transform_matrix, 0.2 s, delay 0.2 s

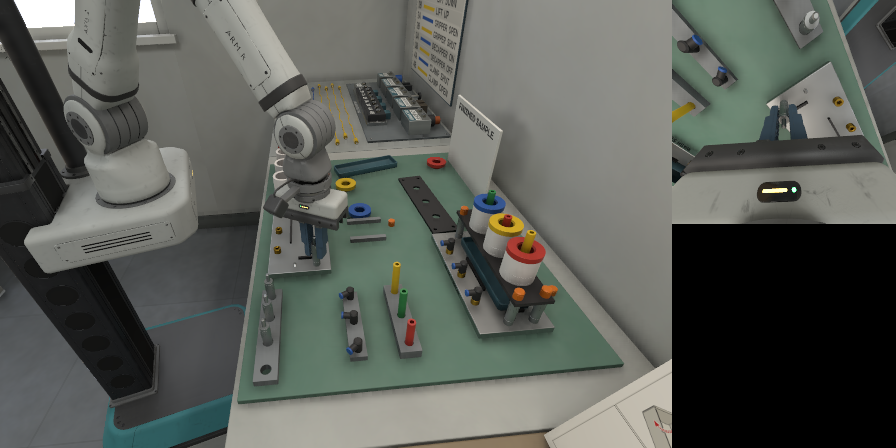R 378 -331 881, 0 0 -100, -72 70 0, 13. Base. Camera 260 -814 1302, 25 76 -59, 94 -33 -3
matrix: -0.698 -0.716 0.001 0.378 -0.716 0.698 0.001 -0.331 -0.001 0.000 -1.000 0.881; gripper: 0.013
base: 0.000 0.000 0.000

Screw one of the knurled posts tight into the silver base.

matrix: -0.991 0.136 0.000 0.378 0.136 0.991 0.000 -0.331 -0.001 0.000 -1.000 0.880; gripper: 0.009
